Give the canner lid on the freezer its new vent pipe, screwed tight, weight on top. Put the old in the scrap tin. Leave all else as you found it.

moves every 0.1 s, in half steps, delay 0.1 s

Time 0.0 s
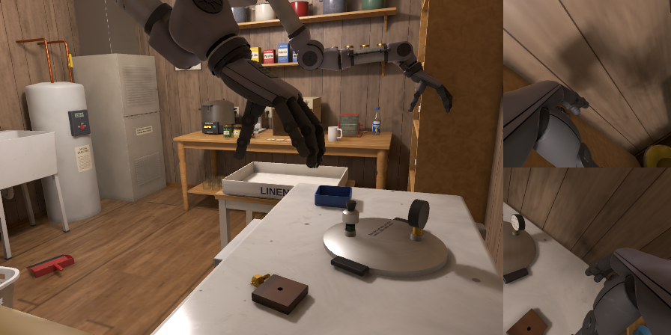C513 R508523378500600500592500462096t515488623i526605624m505606625r484606622l460602603e421428404 L657527569500600500408500538096t515512623i526395624m505394625r484394622l460398603e555476588

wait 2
Rr501490501l500498501
Rr504458494l505476507
Rr505437467l511447495
Rr503451447l512441467
Rr501479455l507464454
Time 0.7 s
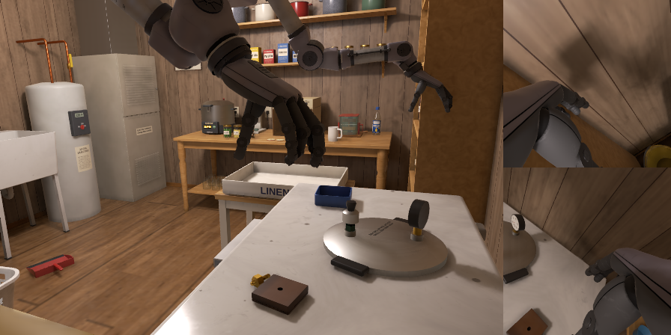C513 R508523378500600500592500462096t515488623i526605624m505606625r489549601l469559605e421428404 L657527569500600500408500538096t515512623i526395624m505394625r484394622l460398603e555476588

Rl501491467
Rr500500493l499502486
Rl500501494
R500506500e500506500 L500506500
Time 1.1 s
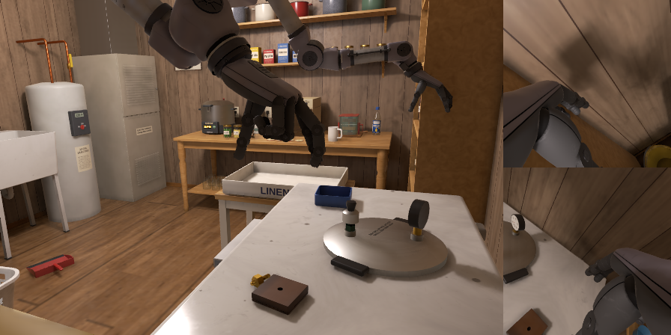C513 R508523378500600500592500462096t515488623i526605624m505606625r489540567l473538562e421428404 L657526569500600500408500538096t515512623i526395624m505394625r484394622l460398603e555476588

R500520500e500520500 L500520500e500520500
R500536500e499540502 L500536500e500536500
R500544500e496554507 L500542500e500542500
R502544499e497552505 L500544500e500542500
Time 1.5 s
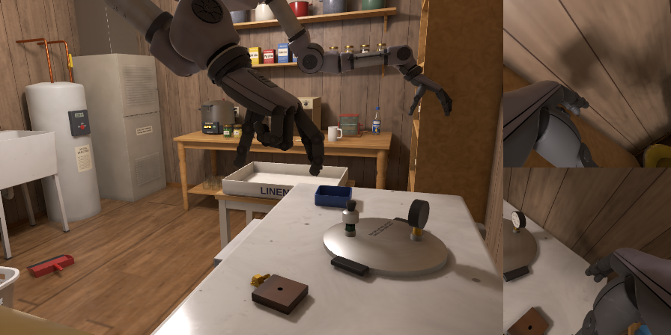C513 R507529377500600500592500462096t515488623i526605624m505606625r489540566l473538560e420436404 L657532569500600500408500538096t515512623i526395624m505394625r484394622l460398603e555483588

R502534501e504526493 L500532500e501538502
R500518500e505508490 L500518500e501524502
hold
hold
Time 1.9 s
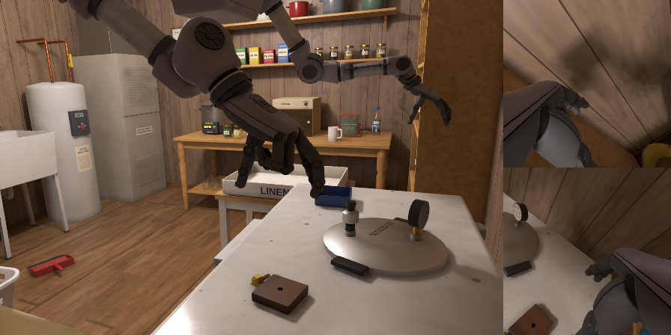C513 R508535378500600500592500462096t515488623i526605624m505606625r489540566l473538560e421439403 L657538569500600500408500538096t515512623i526395624m505394625r484394622l460398603e555488588

hold
hold
L496494495499502496500
L490486488498504494500
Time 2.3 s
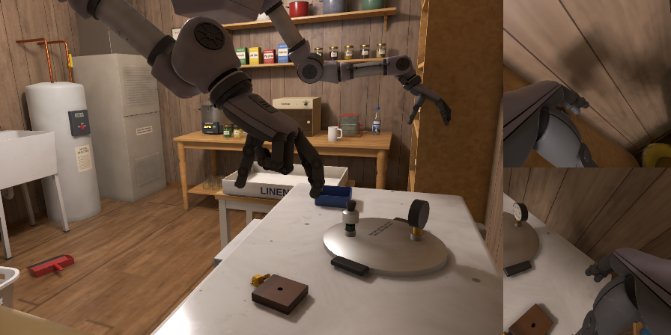C513 R508535378500600500592500462096t515488623i526605624m505606625r489540566l473538560e421439403 L657537569501600500408501539096t515512623i526395624m505394625r484394622l460398603e554488588

L484482488500506492500
L482482487500506492500
L479480485498506492500
L474478483497508490500
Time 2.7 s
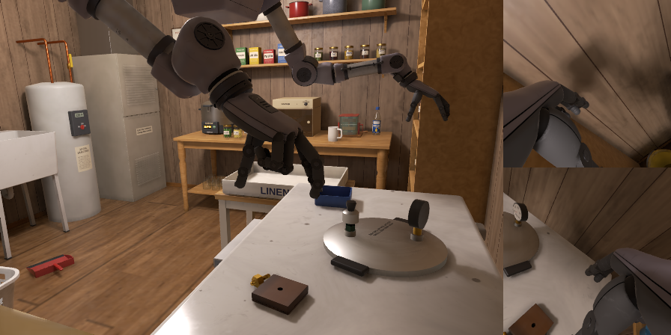C513 R508535378500600500592500462096t515488623i526605624m505606625r489540566l473538560e421439403 L653533566507600499410507543096t515512623i526395624m505394625r484394622l460398603e549491590

L470480484498508492500
L468480484498508492500
L464480483498508492500
L460482485498508492500
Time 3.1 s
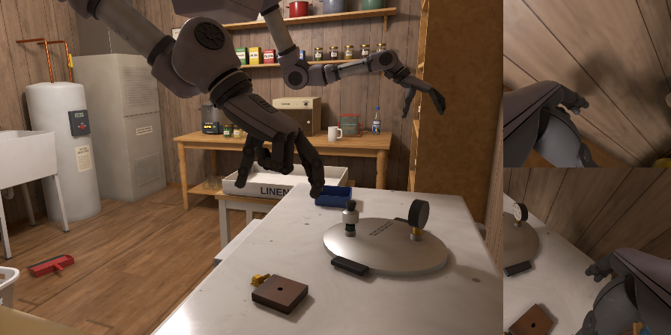C513 R508535378500600500592500462096t515488623i526605624m505606625r489540566l473538560e421439403 L646528562514599497413514548096t515512623i526395624m505394625r484394622l460398603e541493593

L460484485498508492500
L459484487498508494500
L457486490499508496500
L457490490499508496500
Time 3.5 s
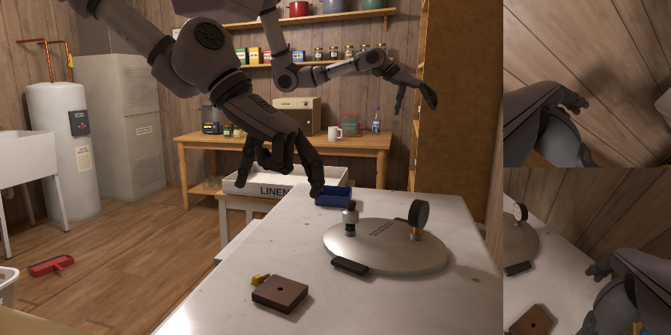C513 R508535378500600500592500462096t515488623i526605624m505606625r489540566l473538560e421439403 L637525559519598495417518553096t515512623i526395624m505394625r484394622l460398603e532495597

L458492492497506497500
L460494493498506499500
L463496496499506498500
L465496496
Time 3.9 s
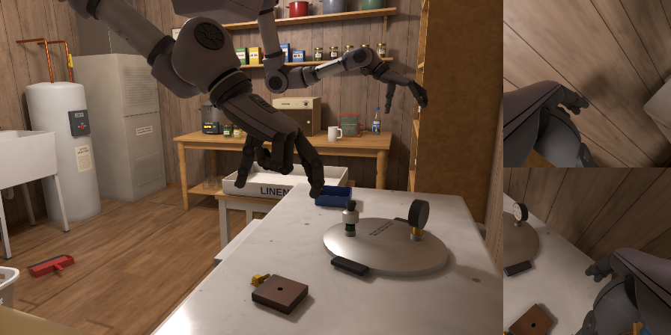C513 R508535378500600500592500462096t515488623i526605624m505606625r489540566l473538560e421439403 L629523557521598493420521556096t515512623i526395624m505394625r484394622l460398603e525496600

L470498496498504501500
L476498497
L487498500500502500500
hold
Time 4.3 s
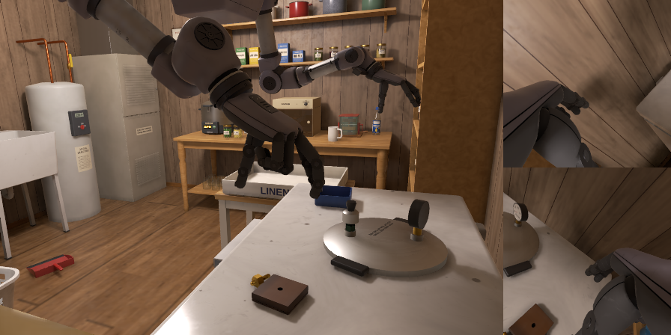C513 R508535378500600500592500462096t515488623i526605624m505606625r489540566l473538560e421439403 L623523557520598492421521558096t515512623i526395624m505394625r484394622l460398603e520496602

hold
hold
hold
B498499506
B493497516
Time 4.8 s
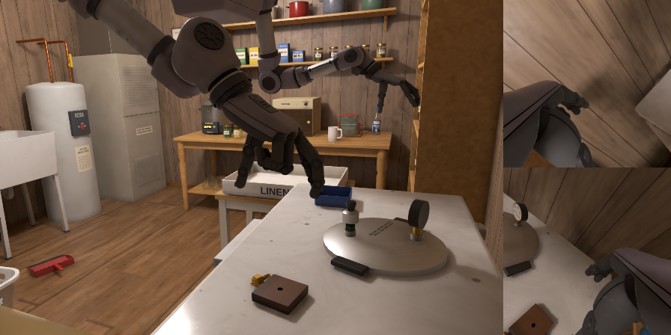C513 R508535378500600500593500462096t515488623i526605624m505606625r489540566l473538560e421439403 L623523557521598492421521558096t515512623i526395624m505394625r484394622l460398603e520496602

B488495528
B484493538
B480490549
B476489557
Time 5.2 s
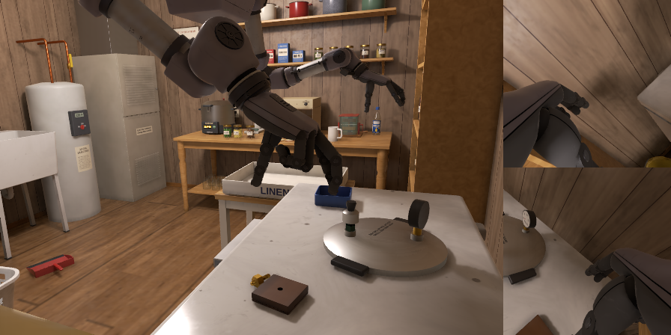C513 R518535382500600500596500473096t515488623i526605624m505606625r489540566l473538560e429439397 L611523573521598495415521548096t515512623i526395624m505394625r484394622l460398603e504496606

B474487564
B471486570
B469485576
L498502499 B469485576
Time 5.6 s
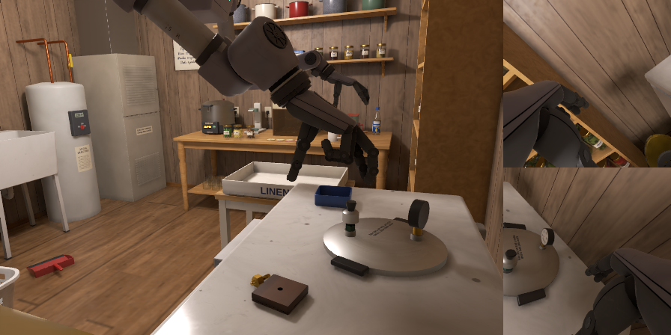C513 R533535391499600500600501494096t515488623i526605624m505606625r489540566l473538560e443439388 L585523598522598499407521529096t515512623i526395624m505394625r484394622l460398603e473496608

B469484577
B469484576
B470485575
B472486569
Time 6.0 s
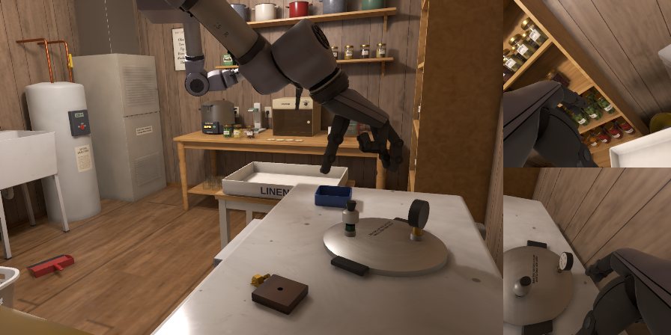C513 R548535406499600500599501517096t515488623i526605624m505606625r489540566l473538560e462439381 L550523619521598504403521507096t515512623i526395624m505394625r484394622l460398603e439496602

B475488561
B477489555
B481491546
B485493536
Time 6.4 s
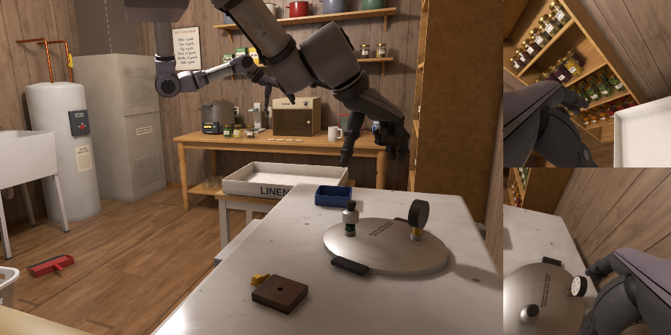C513 R557535418500600500594501534096t515488623i526605624m505606625r489540566l473538560e476439379 L523523629521598508403521490096t515512623i526395624m505394625r484394622l460398603e416496593

B490495525
B494498514
hold
hold
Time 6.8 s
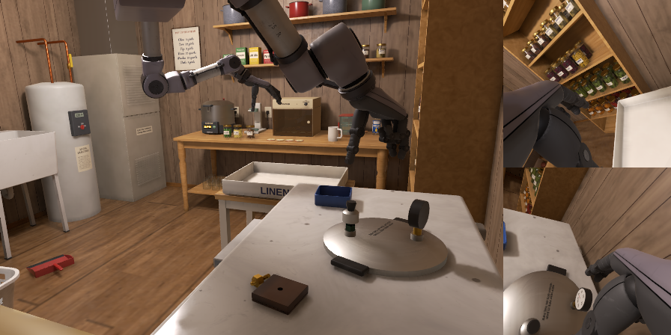C513 R559535422500600500592500538096t515488623i526605624m505606625r489540566l473538560e480439379 L514523631520598509403521485096t515512623i526395624m505394625r484394622l460398603e409496590

hold
hold
hold
R495512504500520500500t500501500i500499500m500499500
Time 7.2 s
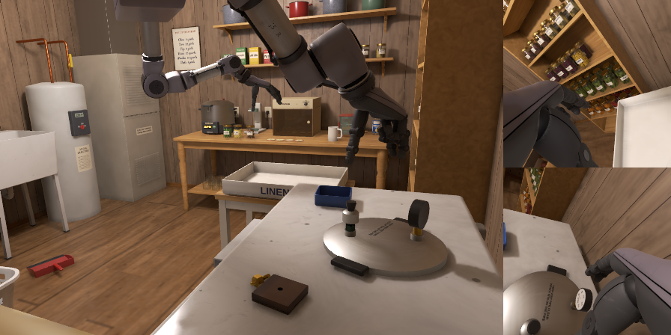C513 R559535422500600500592500538096t515488623i526605624m505606625r489540566l473538560e480439379 L515523631520598509403521486096t515512623i526395624m505394625r484394622l460398603e410496590

R488526508500542500500t500504501i500496501m500495500
R479536514500554500500t500508501i499493501m500492500
R481538514500560500500t500510501i499491501m500490500
R483538513500562500500t500510500i499490500m500490500
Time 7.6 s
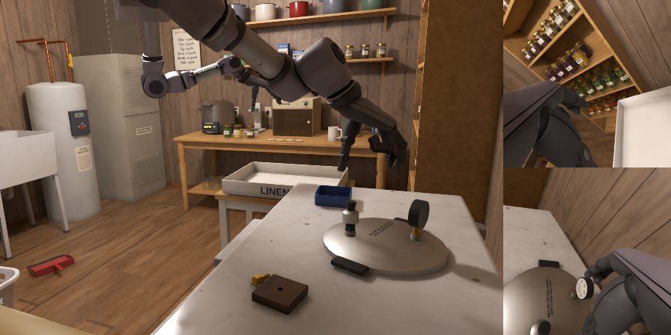C513 R556541424500600500600500501087t515496624i525597626m505598625r489540566l473538560e463464390 L515523630520598509403521486096t515512623i526395624m505394625r484394622l460398603e410496590

R482538511500560500500t500510500i499490500m500489500
R482538511500560500500t500510500i499490500m500489500
R481538512500560500500t500511500i499490500m500489500
R482534511498554499500t500511500i499490500m500489500
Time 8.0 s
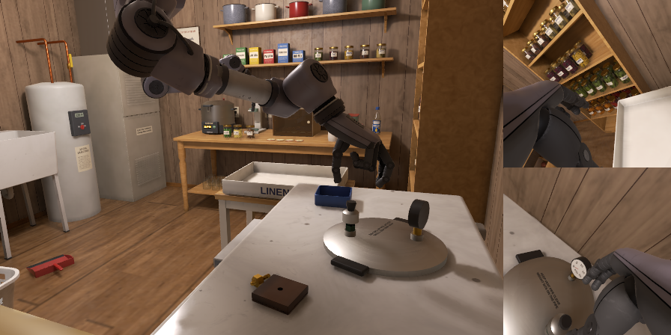C513 R552550427500600501590501457060t515509624i524584626m505584625r489540566l473538560e454484410 L514523631520598509403521486096t515512623i526395624m505394625r484394622l460398603e410496590

R488526508498544499500t500511500i499490500m500489500
R493516504500526500500t500510500i499490500m500489500
Rt500508500i499494500m500495500
Rt500502500i500496500m500497500
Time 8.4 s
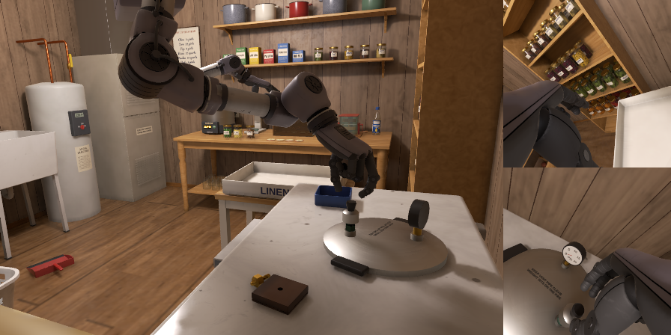C513 R550553428500600501579500439035t515521624i523572626m505571625r489540566l473538560e453490419 L514523631520598509403521486096t515512623i526395624m505394625r484394622l460398603e410496590

Rt500502500
R500502500t500504499i500495499m500496499r500501499l500500499
R499518496498500501500t500502500m500497500r500501500
R498532494t500504500i499494500m500495500
R499536496m500496500
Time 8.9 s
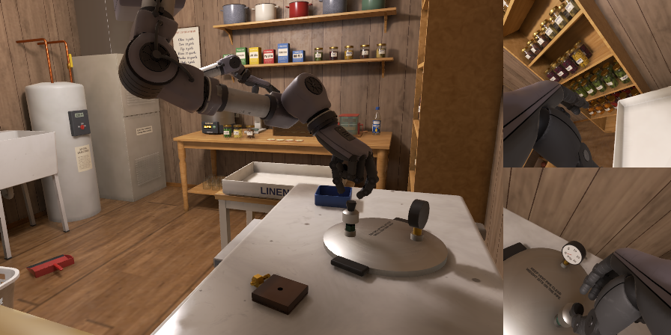C513 R550556427500600500579500439028t515525624i522567625m505568625r489540566l473538559e453490421 L515523631520598509403521486096t515512623i526395624m505394625r484394622l460398603e410496590

R499532498t500504500i500496500m500495500l500500501
R500520500t500504500i499494500m500495500
Rt500504500m500495500r500499500
Rt500504500i499495500m500495500
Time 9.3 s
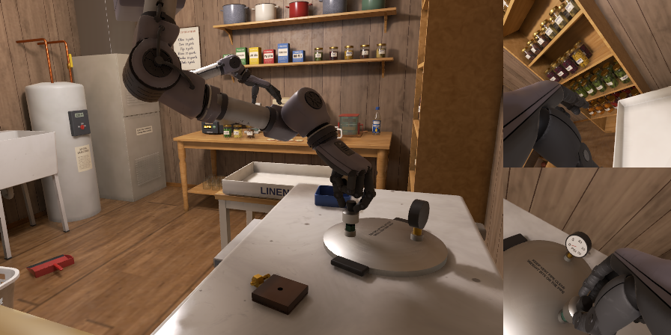C513 R550561427500600500579500439017t515529624i522561626m505562625r489541566l473538560e453492423 L514523631520598509403521486096t515512623i526395624m505394625r484394622l460398603e410496590

Rt500504500i500498500m500495500
R500500500t500501500i500498499m500499500
Rt500505499i500496499m500499499r500500499l500500499
Rt500509497i500494498m500497498r500500497l500500497
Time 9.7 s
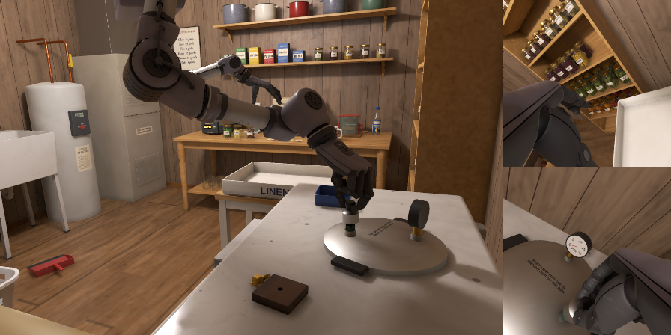C513 R550561427500600500579500439014t515530625i521559626m505559626r489540566l473538560e453492423 L515523631520598509403521486096t515512623i526395624m505394625r484394622l460398603e410496590

hold
R500496500500502500500t501509497i499493498m500495498r500500497l500500497
R500480500500516500500r500500497l500500498
R498464499500534500500r500500497l500500498
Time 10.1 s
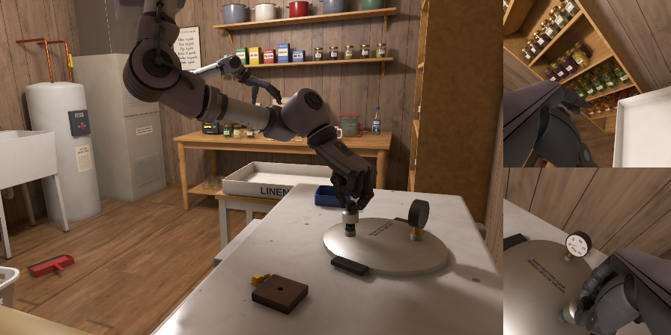C513 R550561427500600500578500437012t515531624i521558626m505558625r489540562l473538556e453492423 L514523631520598509403521486096t515512623i526395624m505394625r484394622l460398603e410496590

R477468499500548500500r500500497l500500498
R454486499500556500500
R442518500501560502500i500494498r500501497l500501498
R442546500501562502500
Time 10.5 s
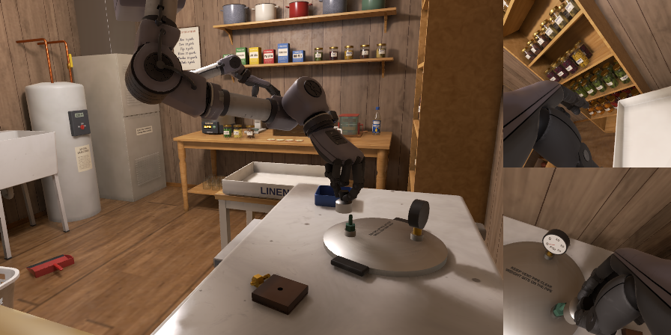C513 R543556426500600500550500413012t515531624i521558626m505558625r489540559l473538554e452494429 L514523631520598509403521486096t515512623i526395624m505394625r484394622l460398603e410496590

R446562499498564501500
R448566499498564501500t501507499i500496499m500497499r500501499l500500499
R454556499500556500500t500502500i500499500m500499500r500500501
R460548499500546500500t500499500i500501500m500501500l500500501
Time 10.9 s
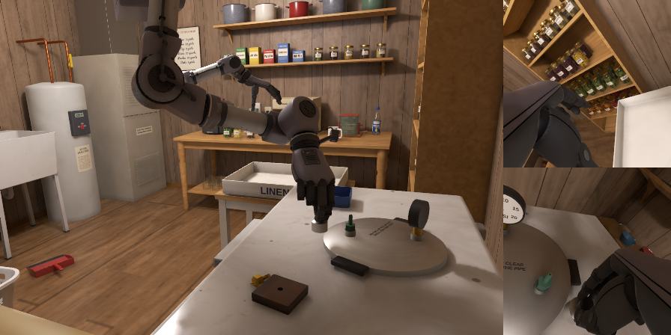C513 R531569426500600500505500400013t515531624i521558626m505558625r488541557l473539552e453498438 L514523631520598509403521486096t515512623i526395624m505394625r484394622l460398603e410496590

R475538499501528502500l500500501
R490528501501510502500m500501499
R500514500t500500499i500501500
R499504498500500500500t500498500i500503500m500503500
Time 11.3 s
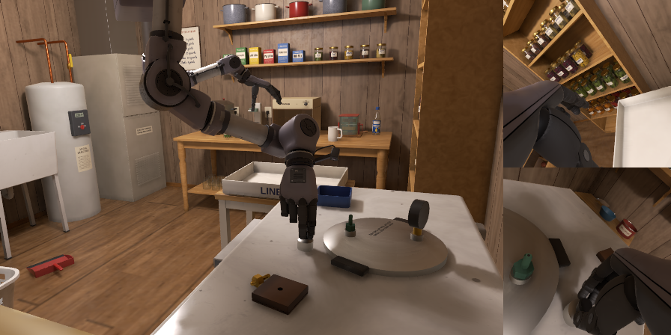C513 R526577426500600500487500401016t515529624i521559626m505560625r488541558l473539553e455498441 L515523631520598509403521486096t515512623i526395624m505394625r484394622l460398603e410496590

Rt500493500i501508500m500508501r500499502l500499502
Rt500491500i501512499m500511500r500499505l500499504
Rt500494500i501509499m500508500r500499506l500499504
Rt500501500i500502500m500501500r500500505l500500504
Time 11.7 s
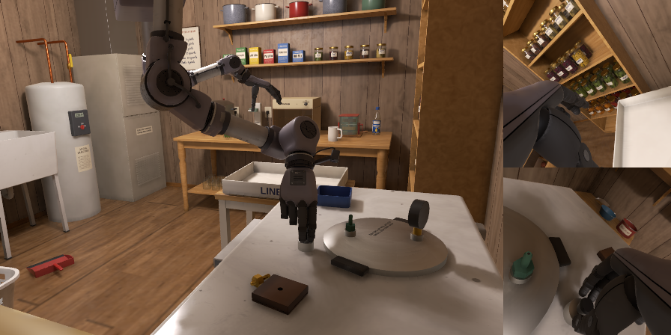C513 R526577426500600500487500401033t514521624i522569625m505569625r489540562l473538556e455498441 L514523631520598509403521486096t515512623i526395624m505394625r484394622l460398603e410496590

R500488500500508500500i500499500m500499500
R500468500500522500500
R523456501500532500500r500500501
R552454501500538500500
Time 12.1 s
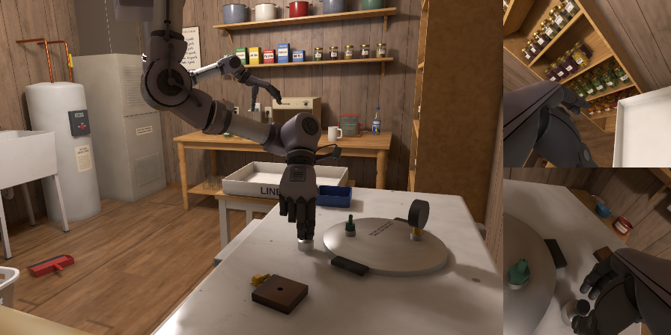C513 R527573426500600500476500403031t515524624i522569625m505569625r489540565l473538559e458498440 L514523631520598509403521486096t515512623i526395624m505394625r484394622l460398603e410496590

R580452504500542500500
R590454503501544502500
R580464502501538502500
R561482501500526500500
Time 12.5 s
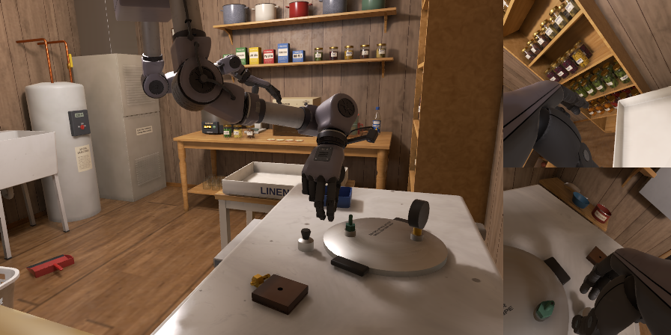C513 R544563427500600500447500415031t515524624i522569625m505569625r489540566l473538559e480497441 L515523631520598509403521486096t515512623i526395624m505394625r484394622l460398603e410496590

R534498503500514500500
R513500500500506500500
R502500499
hold
